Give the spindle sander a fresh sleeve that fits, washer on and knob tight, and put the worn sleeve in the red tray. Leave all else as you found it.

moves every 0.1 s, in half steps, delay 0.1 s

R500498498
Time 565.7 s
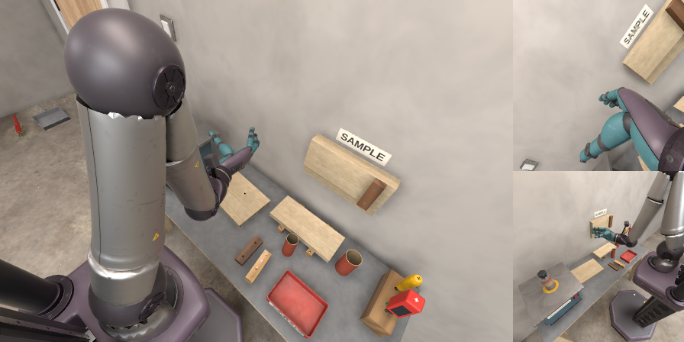C550 R489612380474496596596508526096t515488623i521606624m504606625r487607622l472604602e470529305

hold
Ri501500500r500489501l500498501
Ri502500500m501500500r500458494l502476507
Ri502500500m502500500r502437467l506446496
Rm502500500r503449447l507439468
Rr502476456l505461455
Rr501496479l501489465
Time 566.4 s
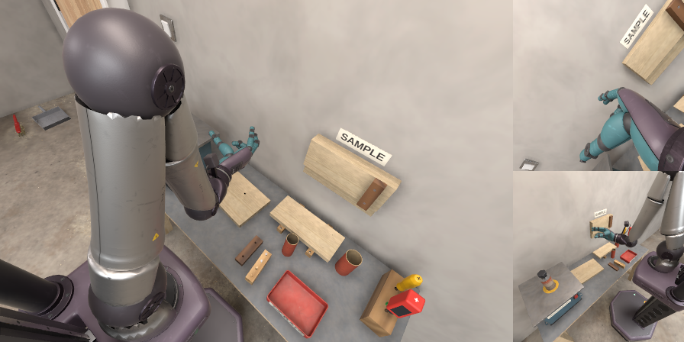C550 R489611380474496596596508526096t515488623i523605624m506606625r489543591l477550598e470529305

Rl500501483
Rr500500498
R500494496r500501496l501500497e502496502
R500482496e502484502
R500464496r500500498e502466502
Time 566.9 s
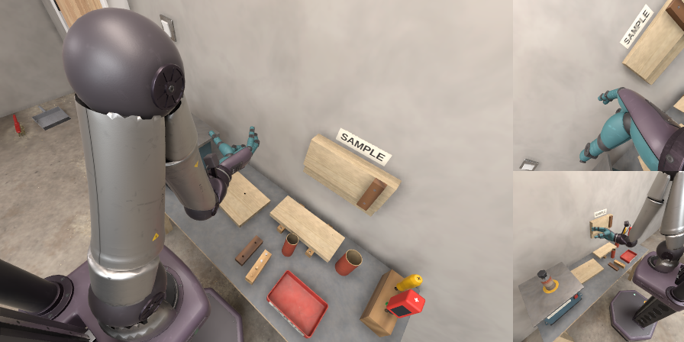C550 R489611380474496596596508526096t515488623i523606624m506606625r490539568l479539560e470529305

R502448498r500500499e498450496
R502434498e489438485
R502432498e489438485
R500436496e493440490
R500444496e500444500
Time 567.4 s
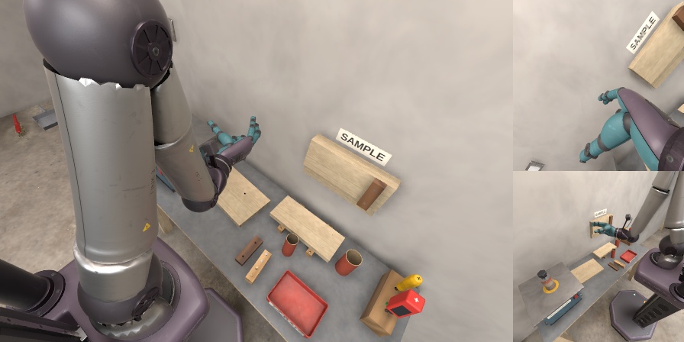C550 R489601380474496596596508526096t515488623i523606624m506606625r490540566l479539560e469519303

R500444496e500446502
R500446498e504446506
R500456498e513452519
R500472498e513470519
hold
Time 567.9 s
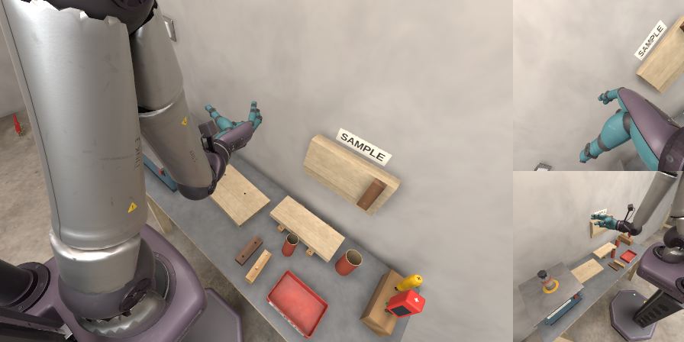C550 R489589380474496596596508526096t515488623i523606624m506606625r490540566l479539560e469508304

hold
hold
hold
B500506500
B499518500
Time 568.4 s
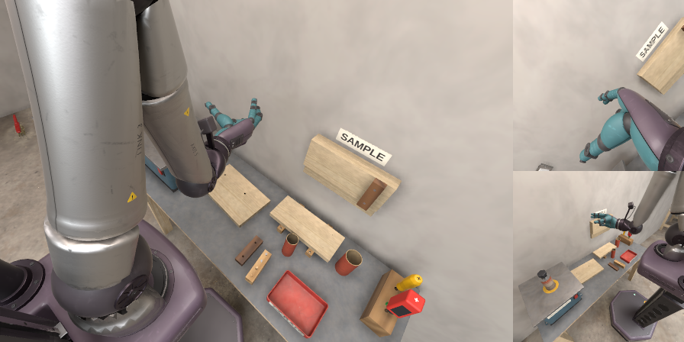C550 R489588380474496596596508526096t515488623i523606624m506606625r490540566l479539560e471506305

B499533500
B499546500
B499555500
B498559500
B498558500
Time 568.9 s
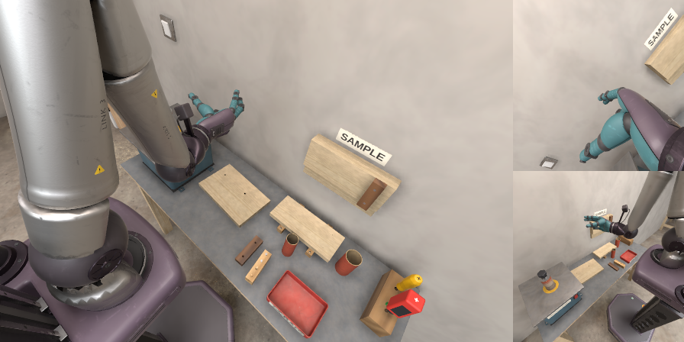C550 R475588390474496596596508526096t515488623i523606624m506606625r490540566l479539560e456506316

B498554500
B499545500
B499533500
B500518500
hold
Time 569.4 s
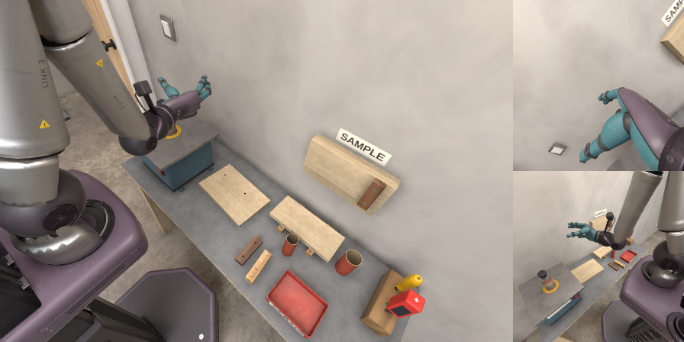C550 R452588407474496596596508526096t515488623i523606624m506606625r490540566l479539560e435506332

hold
hold
hold
hold
hold
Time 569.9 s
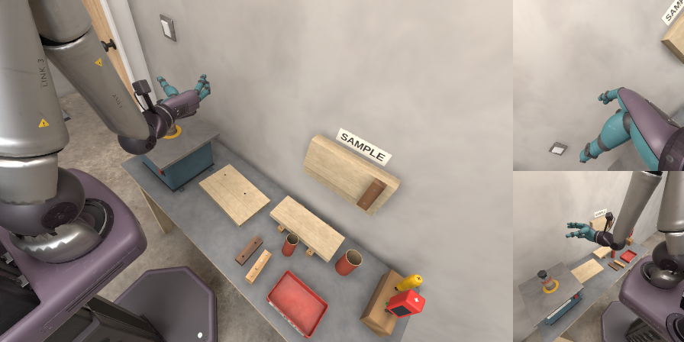C550 R453588407474496596596508526096t515488623i523606624m506606625r490540566l479539560e434506332

hold
hold
R492496504490506503500t500504501i500494501m500495500
R481494515480512507500t500512501i500485501m500488500
R467494526469518510500i501486501m500488500
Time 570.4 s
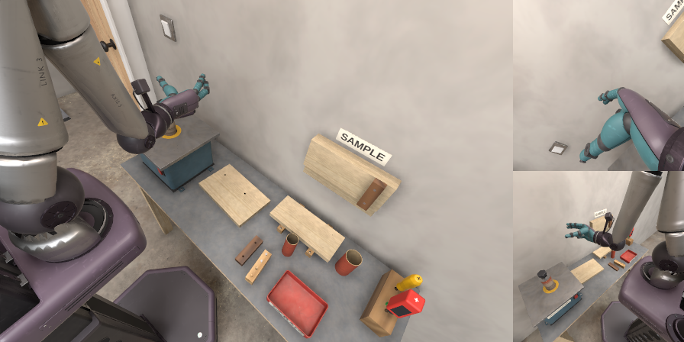C550 R452588407475497597596509525096t515489623i523604625m506605625r490540566l479539560e433505332

R460500532459524512500t500513500i501489500m500488500
R456508537453526517500t500512500i500496500m500488500
R454512537453526519500t500506500i500496500m500494500
R454516537453526519500t500506500i500496500m500495500
R456518537453526519500t500503500i500496500m500497500
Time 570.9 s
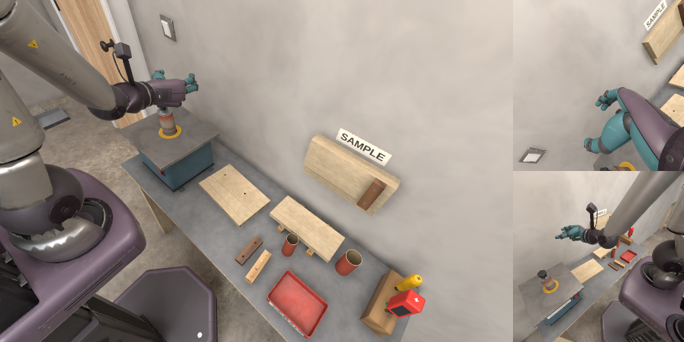C550 R445590414490522597598521505065t515507624i524588626m506586625r490540566l479539560e420500317

R458522539453526519500t500505500i500499500
R458526539451526519500t500501500i500499500
R458530539449526517500i500499500
R458530539447528517500
R460532538447528519500
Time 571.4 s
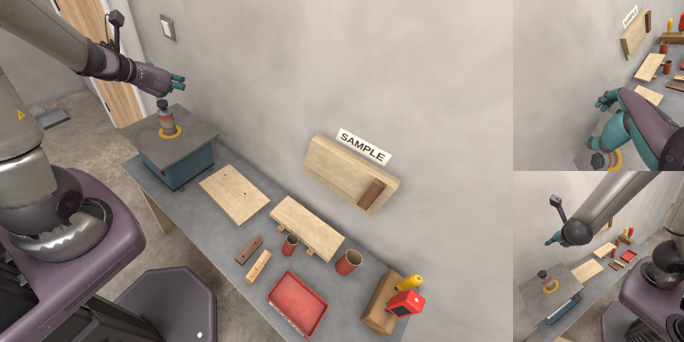C550 R437595423503553585593530478058t515511624i524584626m506584625r490540566l479539560e418501321

R460534538447528519500
R462536536449528519500
R462536536449528519500
R464536538449528519500
R466536538449528517500
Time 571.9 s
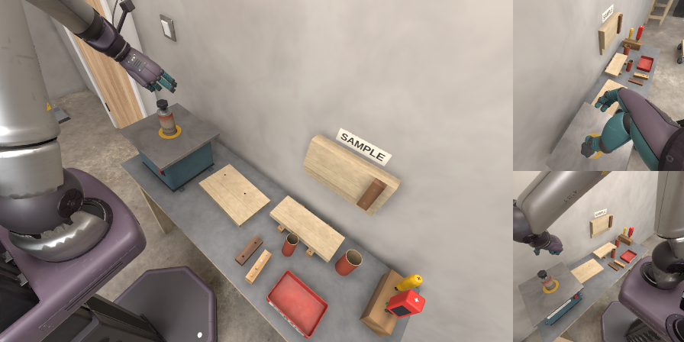C550 R430602430509578561582528451058t515510624i524584626m506584625r490540566l479539560e421508342

R468538538451528517500
R470540536451528517500
R472542534451526517500
R474542534453526517500
R480540527459524514500
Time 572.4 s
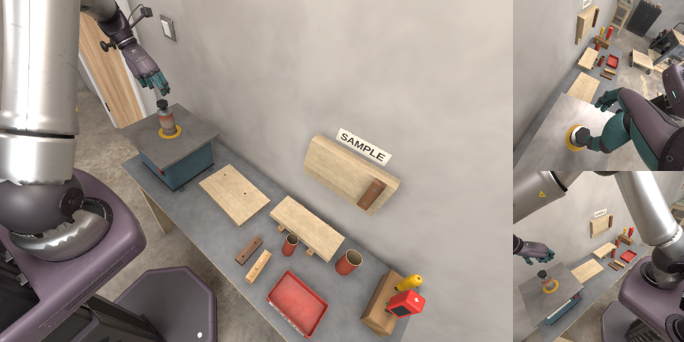C550 R422612437507597523565513425058t515510624i524584626m506584625r490540566l479539560e422525367

R483532521467520512500
R491522511478512507500
hold
hold
hold
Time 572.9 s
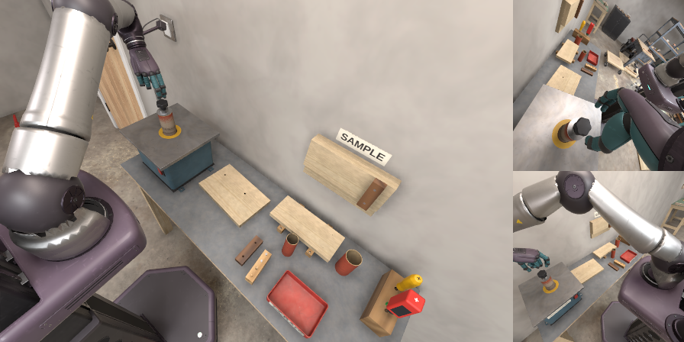C550 R418619441500600500555500416058t515510624i524584626m506583625r490540566l479539560e420543380

hold
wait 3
R502496494
hold
hold
hold
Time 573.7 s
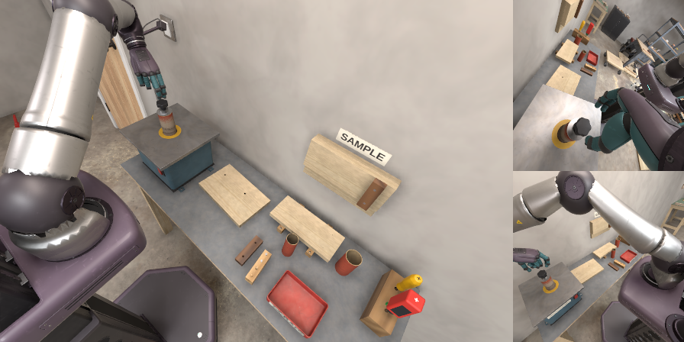C550 R419619441500600500555500416058t515510624i524584626m506583625r490540566l479539560e420543380

R500518500
R498538502t500505500i500495500m500495500
R498554504502502502500
R498556502t500505500i500495500m500495500
R500550500t500504500i500498500
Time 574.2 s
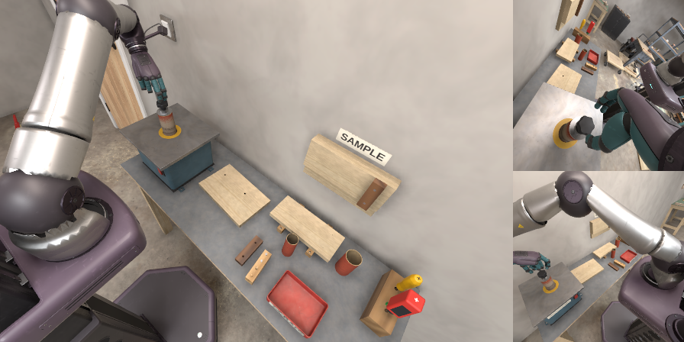C550 R418623441500600500555499416053t515512624i524581626m506581625r490540566l479539560e420546382

R500544498500500500500t500511499i500495499m500495499r500501498l500500498
R500528498t500502500i500498500m500498500r500501500l500500499
Rt500498500i500499500m501500500l500500501
Ri500502500m500502500r500500501l500500501
Rt500503500i500495500m500495500
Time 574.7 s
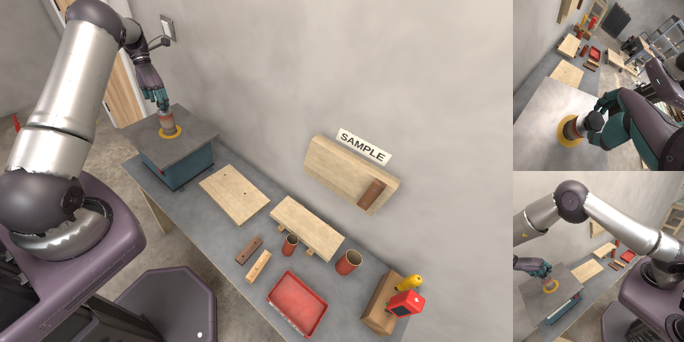C550 R418632442500600500554500416042t515519624i524576625m506576625r490541566l479539559e421550384

Rt500510500i500492500m500490500
Rt500504500i500498500m500499500
Rt501514497i499494499m500495498r500500498l500500498
Rt502525493i498488497m500490496r500500497l501500497
Rt503531490i498484496m499486495
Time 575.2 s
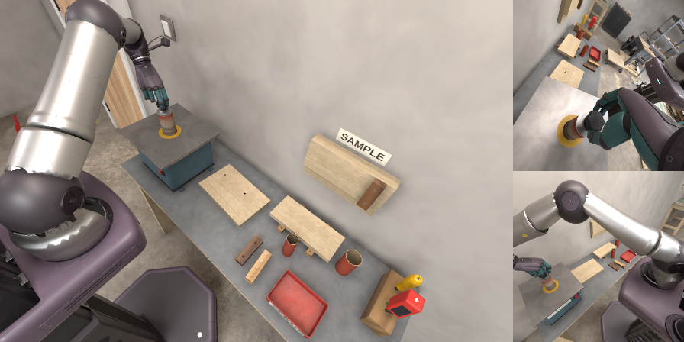C550 R418632442500600500554500416035t515522624i524573625m506572625r490541566l479539559e421550384

R502498494500492500500r500500497l501501497
R502498496500454500500t503531489i498482495m500485495r500500497
R502498496500412500500l500500498e486444471
R502498496502378500500r500500497l500500498
R502498496500364500500l500500498
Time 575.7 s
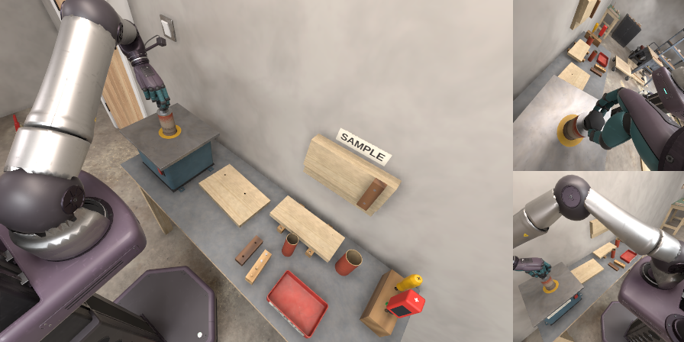C550 R418632442500600500570500429032t515524624i524571625m506570625r490540561l479540555e420546382

R502498498500360500500
R500498498500360500500i498483496m499486496r500501497l500501498
R500498498500360500500e534424430
R500498498500360500500t504530490i498485496m500487496
R498500498500360500500t503529491m500488496r499501499l500501499
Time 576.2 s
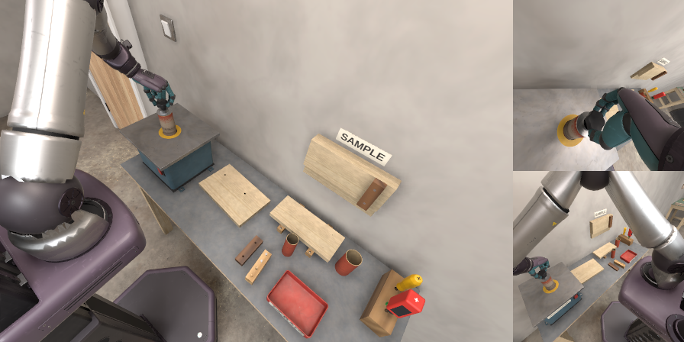C550 R418632442499600500599501510032t515524624i524571625m506570625r490541558l479540552e424528369

R498500498502360500500t503528491i499486496m500489496
R498500498502360502500t503527491r499501499
R498500496500366502500t502522494i499489497m500492497
R498500496502398502500t501508498i499496499m500497499
R498498498502436502500t500499500i499500500m500501500r500499500
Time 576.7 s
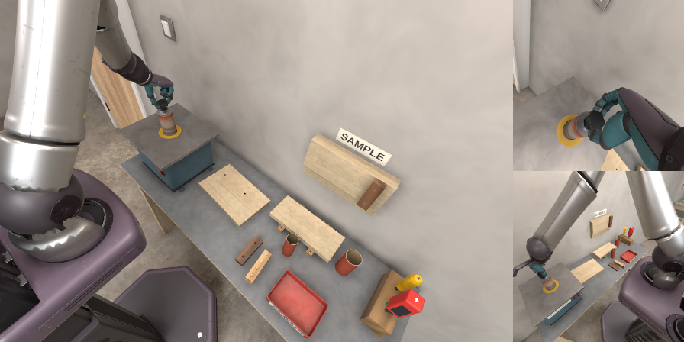C550 R419632442500600499544501590032t515523624i524571625m505570625r490542556l478542551e437520356

Rt500497500i500502500m500502500
Rt500495500i500504500m500504500
Rt500493500i500506500m501506500r500499504l501498502
Rt500495500i500503500m501506500l501497503
Rt500498500m501502500r500499507l500498505
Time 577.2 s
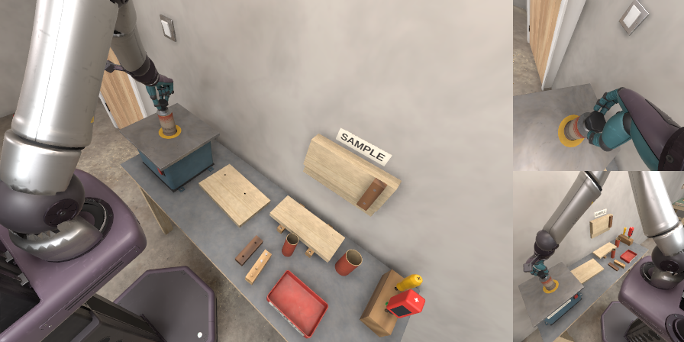C550 R418632442500600499507501600042t515518624i524576625m505575625r490541557l478541551e443520354

Rt500501500i500499500
Rl500500502
R500500496500504500500m500499500r500500502l501500502
R500500496500534500500r500500502
R500500498500572500500l501500502
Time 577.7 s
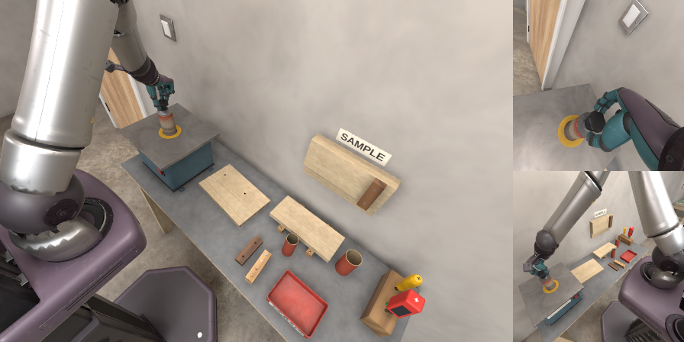C550 R418632442500600499508501600045t515517624i524577625m506577625r490540564l478539557e443520354

R500498500500606500500l500500502
R500496500502628498500
R502496498502638498500
R500496496500644498500e428546568
R500496496500646498500
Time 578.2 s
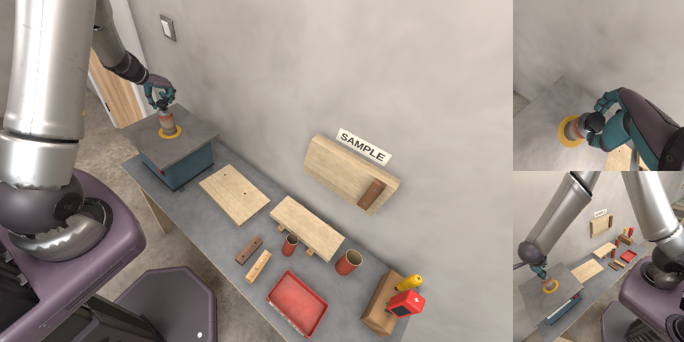C550 R418633443499600500571501571045t515517624i524577625m506577625r490540566l478539559e430522361

R498498494498646498500
R498500494498646500500
R498500494498646500500
R498498494498646500500
R498498494498646500500
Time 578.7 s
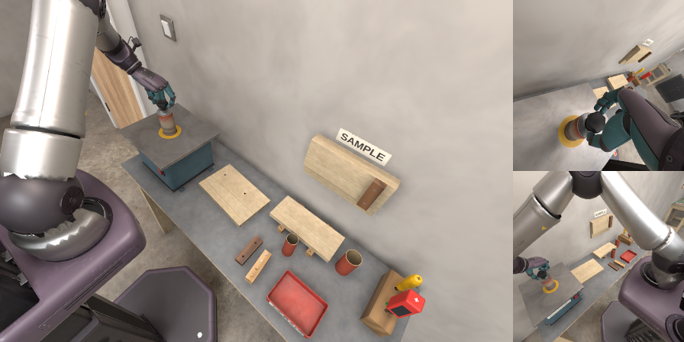C550 R419632443499600501597501474045t515517624i524577625m506577625r490540566l478539559e420536376

R498498494498622500500t500505500i500495500m500496500
R500498496498584500500e502558528
R500498496500518500500i500495500m500496500
R500498496500448500500t501500500i500499500m500500501
R498498496500394500500t501511498i499495499m500495499r500501499l501500499
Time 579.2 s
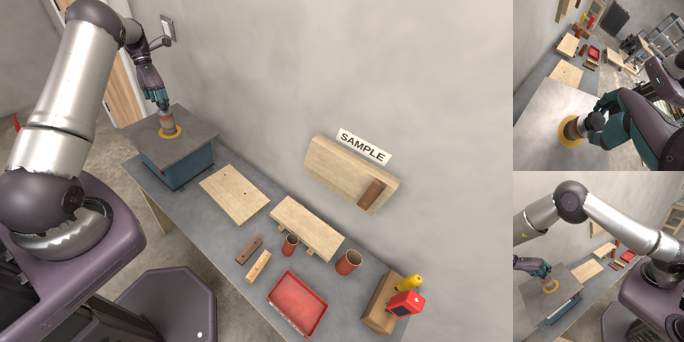C550 R419632442500600500553500415037t515521624i524572625m506573625r490540566l478539559e420550384

R500498496500368500500t502522495i499490498m500490497r500500497l501500497
R500498498500358500500t501526493i499487497m500488496e505412442
R502496498500354500500t501522494m500490496r500500497
R502496498500354500500t501521495m500489497r500500497l501501497
R500496498500354500500t501518496i499490498m500491498
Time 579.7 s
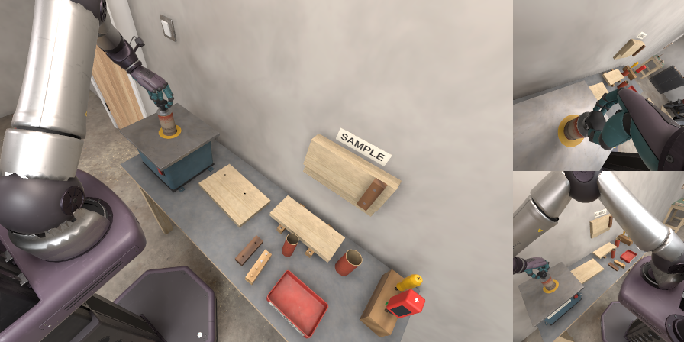C550 R418632442499600500599501485033t515523624i524571625m506572625r490540563l479539557e420534374

R500498498500356500500t501516496i499492498m500493498r500500497
R500498496500356500500t502513497i499494499m500495498r500501497l500500498
R500498496502358500500t502511498i499496499m500496499l500500498e560458436
R500498496502364500500t501509498i499497499m500497499r500501498
R498498496502380502500t500506499i500498500m500498500e582494459
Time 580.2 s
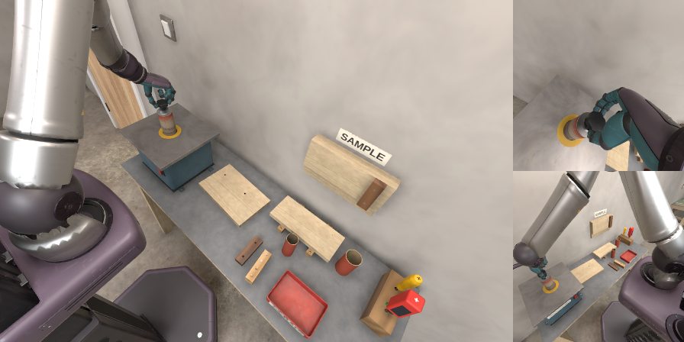C550 R419632442500600499562501578034t516522624i524570625m506571625r490540558l479540553e431521360

R500498496502416502500t499501500i500499500m500499500r500500501l500500501
R500498498502462502500t499498500i500501500m500501500
R500498498502524500500t499496500i500502500m500503500
R500498498500574500500t499496500i500503500m500504500
R500496498500612500500
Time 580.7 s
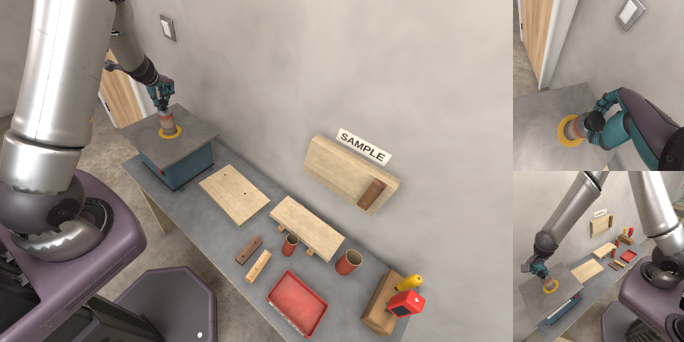C550 R418632442500600499516501599038t515520624i524573625m506573625r490541559l479540553e441520355

R502496500502632500500i500502500r500500501l500500501
R502496498502642498500r500500502l500500503
R502498496500646498500i500501500l500500503
R500498494500646498500i500501500r500500502l500500503
R500498494498646500500r500500502
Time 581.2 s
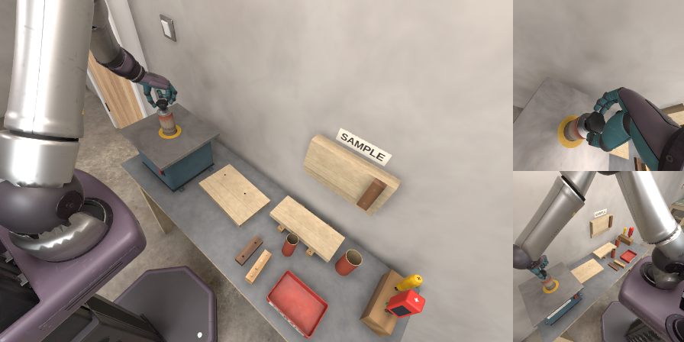C550 R419632443499600500587501550044t515517624i524576625m506576626r490540561l478540556e427524365

R498500494498646500500r500500502l500500502
R498500494498646500500r500500502
R498500494498646500500r500500502
R500498496498644500500t500504500i500496500m500496500r500500503l501499502e491596557
R500498496498614500500t500505500i500495500m500495500
